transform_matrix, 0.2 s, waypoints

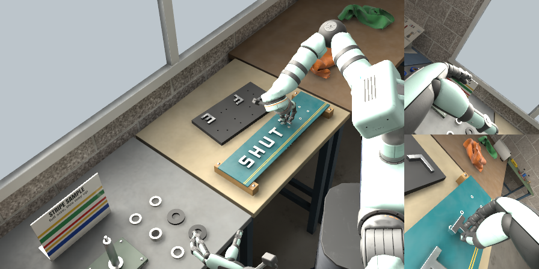R 353 -369 69, 0 0 -100, -48 -88 0, 5, tips 12 31 104, 17 48 105, 3 48 105. L 435 330 370, 28 -95 -16, -96 -28 -3, 81, tips 13 10 103, 18 -89 104, 3 -89 105. Base. Camera 265 885 1292, 22 -66 -72, -97 -24 -7
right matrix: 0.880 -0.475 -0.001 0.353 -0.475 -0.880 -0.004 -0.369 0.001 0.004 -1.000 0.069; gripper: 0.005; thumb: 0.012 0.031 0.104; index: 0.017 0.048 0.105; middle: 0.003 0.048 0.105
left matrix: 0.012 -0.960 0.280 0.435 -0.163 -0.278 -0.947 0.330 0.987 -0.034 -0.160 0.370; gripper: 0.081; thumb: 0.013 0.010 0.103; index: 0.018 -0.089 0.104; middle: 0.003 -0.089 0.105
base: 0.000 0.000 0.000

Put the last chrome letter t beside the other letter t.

right matrix: 0.884 -0.468 -0.006 0.352 -0.468 -0.884 0.003 -0.368 -0.007 0.000 -1.000 0.067; gripper: 0.000; thumb: 0.013 0.047 0.098; index: 0.017 0.038 0.101; middle: 0.004 0.042 0.102
left matrix: 0.012 -0.960 0.280 0.435 -0.164 -0.278 -0.947 0.330 0.986 -0.035 -0.160 0.370
